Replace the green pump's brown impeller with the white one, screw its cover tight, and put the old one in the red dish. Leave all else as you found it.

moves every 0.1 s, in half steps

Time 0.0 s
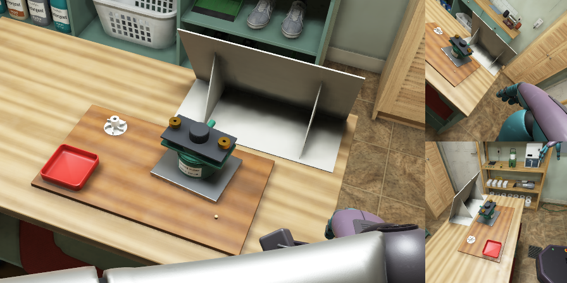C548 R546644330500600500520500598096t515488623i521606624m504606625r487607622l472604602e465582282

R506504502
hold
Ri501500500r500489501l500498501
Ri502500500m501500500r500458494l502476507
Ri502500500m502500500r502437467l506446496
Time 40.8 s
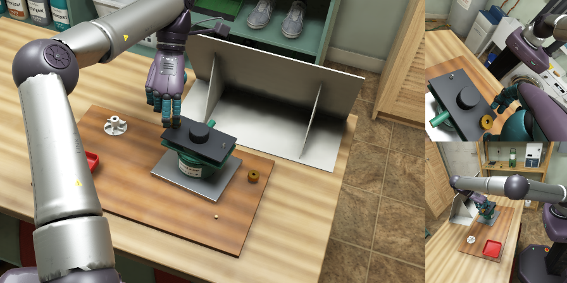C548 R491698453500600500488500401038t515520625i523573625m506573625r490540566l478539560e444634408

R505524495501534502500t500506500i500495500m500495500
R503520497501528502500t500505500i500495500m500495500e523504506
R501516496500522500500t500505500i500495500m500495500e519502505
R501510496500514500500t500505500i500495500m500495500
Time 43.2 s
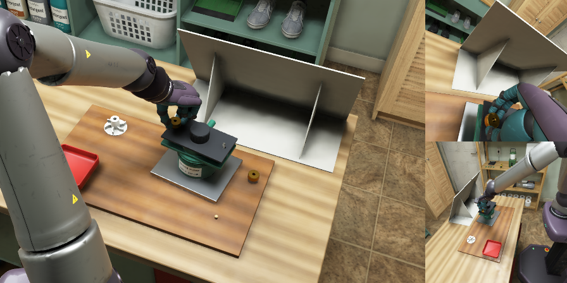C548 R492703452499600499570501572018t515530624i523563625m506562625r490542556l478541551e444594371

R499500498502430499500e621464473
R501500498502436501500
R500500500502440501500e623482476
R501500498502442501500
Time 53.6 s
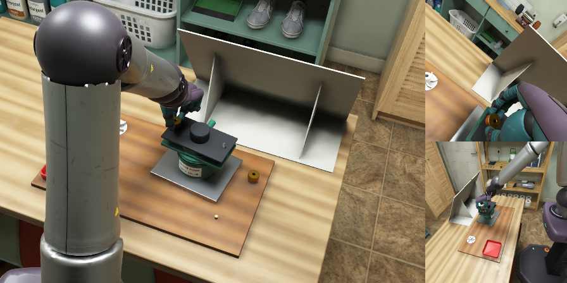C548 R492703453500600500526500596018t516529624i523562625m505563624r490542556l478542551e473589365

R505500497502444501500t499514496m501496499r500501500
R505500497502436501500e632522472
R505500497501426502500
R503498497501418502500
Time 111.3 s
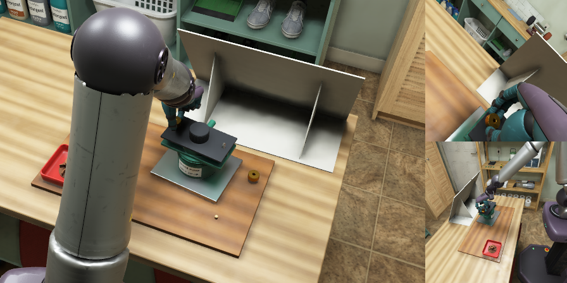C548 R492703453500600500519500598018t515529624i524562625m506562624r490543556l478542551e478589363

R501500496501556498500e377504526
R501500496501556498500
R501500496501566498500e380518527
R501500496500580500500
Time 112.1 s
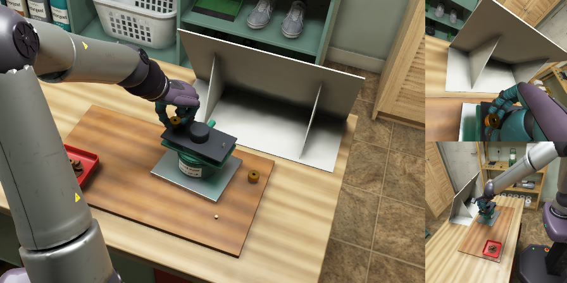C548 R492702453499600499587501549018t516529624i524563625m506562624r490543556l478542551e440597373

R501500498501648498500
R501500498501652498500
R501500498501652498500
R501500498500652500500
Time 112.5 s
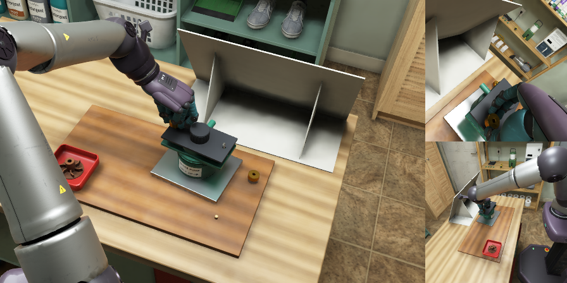C548 R492702453500600500596500471019t516529624i524562625m506562624r490543556l478542551e430611386

R501500498500652500500t501515496
R501502498500652500500
R501502498500650500500
R501502498499650502500
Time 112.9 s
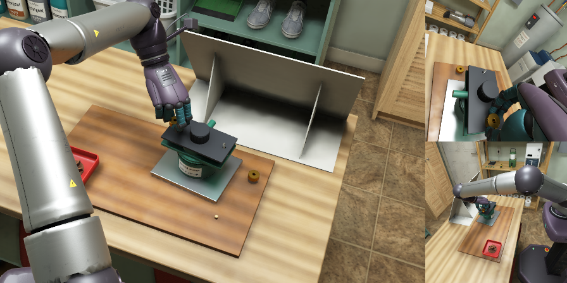C548 R492702453501600501543500410018t515529624i524562625m506562625r490543556l478542551e438625401

R501500498501650502500
R501500498501634502500
R501500498499610502500e560520523
R501500498499576502500e533518515
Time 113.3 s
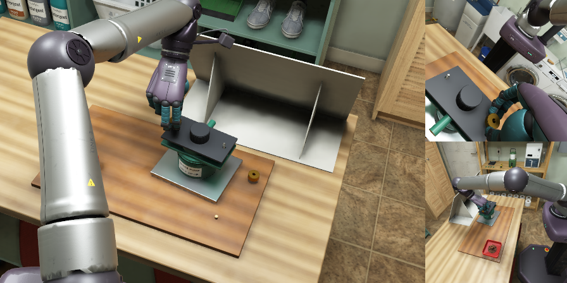C548 R492702453502600500471501404018t515529624i524562625m506562625r490543556l478542551e451630408

hold
hold
hold
hold
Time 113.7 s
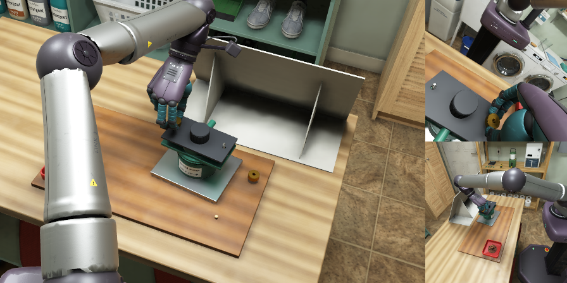C548 R492702453501600499454500411019t515529624i524562625m506562625r490543556l478542551e453631409

hold
R501498498500500500500
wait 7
R501500496502502501500t501513497i499495499
Rt500505499i499498500m500497499e497506503
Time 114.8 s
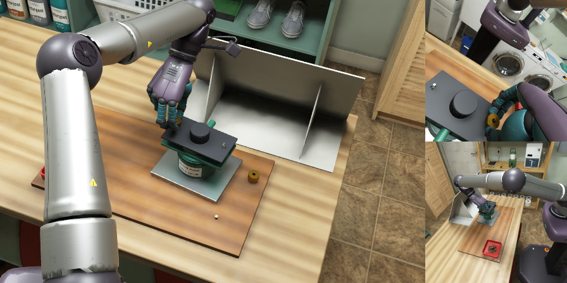C548 R492702453501600500453500412019t515529624i524562625m506562625r490543556l478542551e453631409

Rt500499500i500501500m500501500
R502502499500496500500t500497500i500503500m500503500
R502498499500476500500t500496500i500505500m500505500
R502494499500450500500t500496500i500506500m500507500r500498504l501498502
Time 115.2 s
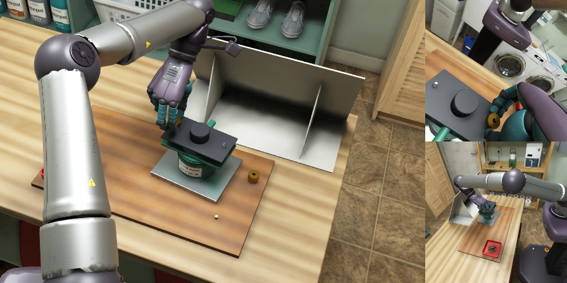C548 R492703453501600500458500409027t515525624i524567625m506566625r490543556l478542551e452632409

R501490496500410500500m500505500l501497503
R501488496500378500500t500499500r500498507l500498505e424486475
R499490498498354499500
R499492498498344499500r500500504l501500503
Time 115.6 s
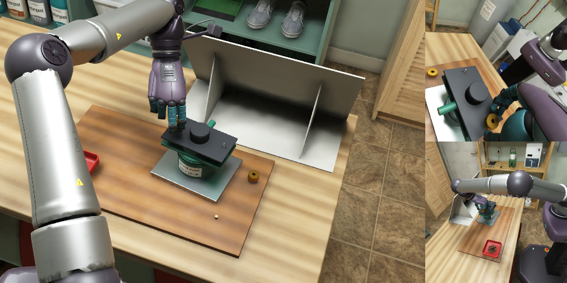C548 R492701453500600501521501402032t515523624i524570625m506570625r490540563l478539556e442630405

R501494498498340499500r500500502l501500502
R501494496499340498500r500500502
R503494497499338498500l500500502
R501496496499338496500r500500501
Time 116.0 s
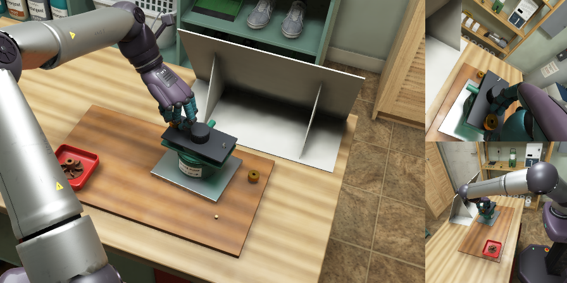C548 R492701453499600501589501453032t515523624i524570625m506570625r490541565l479539559e428619392

R501498498499338498500
R499498498499340498500
R499500498501342498500
R497500495501346498500
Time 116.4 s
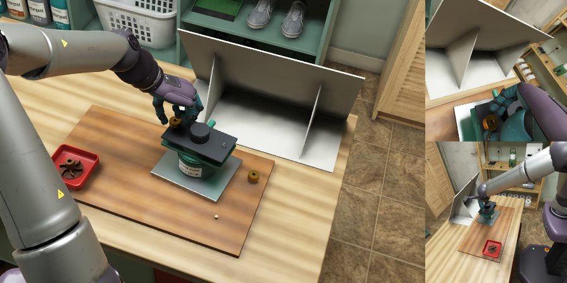C548 R492701453500600499593501538032t515523624i524570625m506570625r490541566l479539559e431602376

R497498495502370499500
R497496495504398499500
R499494498504422501500
R501496498502432501500e609470472
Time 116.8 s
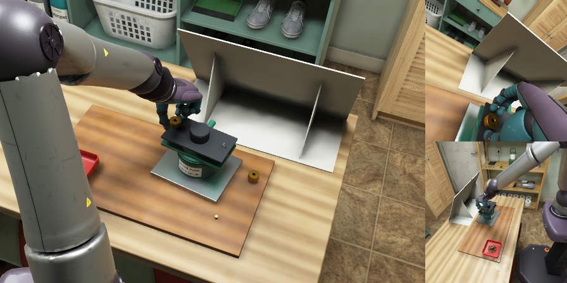C548 R491701452500600499557501582032t515523624i524570625m506570625r490541566l479539559e450591368

R502496499502438501500
R502496499502440501500
R503494497502442501500e620490473
R503494497502444501500
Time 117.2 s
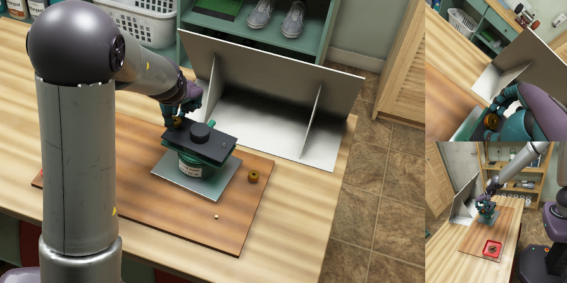C548 R492701452501600499527501596032t515523624i524570625m506570625r490541566l479539559e468588364

R501494498502444501500e615504474
R501496498502444501500e612512477
R501496498501440502500e607518480
R501498498499426502500
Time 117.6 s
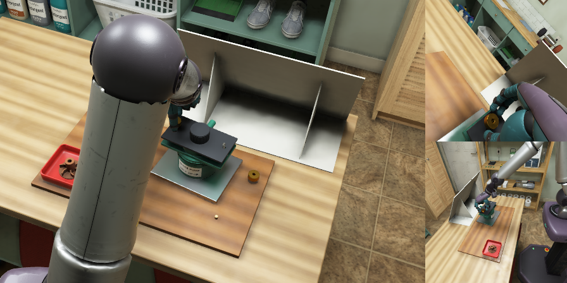C548 R491701452501600499496501600032t515523624i524570625m506570625r490541566l479539559e485589361

R500496500501410502500
R502496501501394502500
R502496499501376502500e634574512
R502496499501360502500
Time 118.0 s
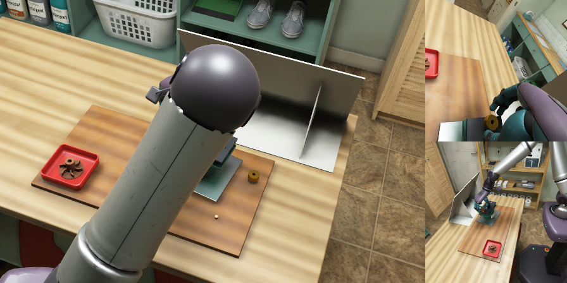C548 R491701453501600500442501581032t515523624i524570625m506570625r490541566l479539559e506597359

R501498498499348502500
R503500497499342502500
R504502495498340499500
R504504495498338499500
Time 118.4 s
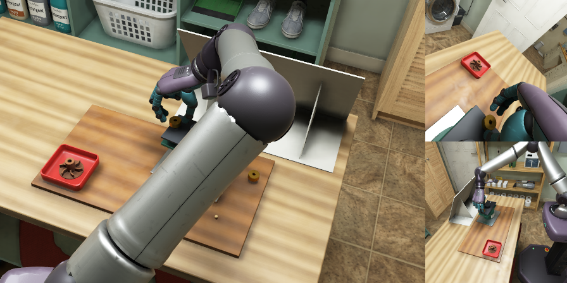C548 R491700453501600501400501509032t515523624i524570625m506570625r490541566l479539559e520612370

R501504496496338499500
R501504496496338499500
R499502496497340497500
R499502496497340497500
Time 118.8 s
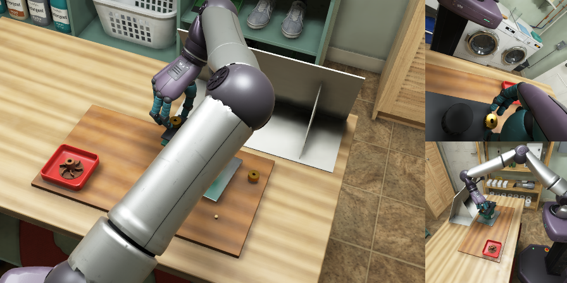C548 R492700453499600502430501429032t515523624i524570625m506570625r490541566l479539559e517626387

R497504497495340496500
R499508498495346495500t500505500i500496500m500496500
R497510497495368495500e459514536
R497510495497398495500t500505500i500496500m500496500e499532518
